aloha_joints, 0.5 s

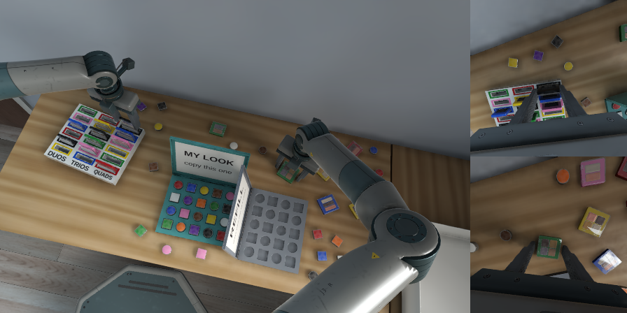R joints 85 53 -117 82 -89 59 55, 625 -452 18, 0 0 -100, -44 -90 0, 70. L joints 82 19 -99 77 85 -76 46, 681 85 78, 0 0 -100, -24 -97 0, 57. Torso joints 712. Camera 251 -254 978, 38 -2 -93, 14 -99 7
[1.425, 0.338, -1.734, 1.351, 1.475, -1.326, 0.795, 0.45, 1.489, 0.924, -2.034, 1.426, -1.547, 1.036, 0.963, 0.55, 0.712]

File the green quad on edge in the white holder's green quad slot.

[1.413, 0.330, -1.762, 1.332, 1.473, -1.291, 0.789, 0.41, 1.478, 0.919, -2.033, 1.417, -1.550, 1.028, 0.962, 0.55, 0.711]
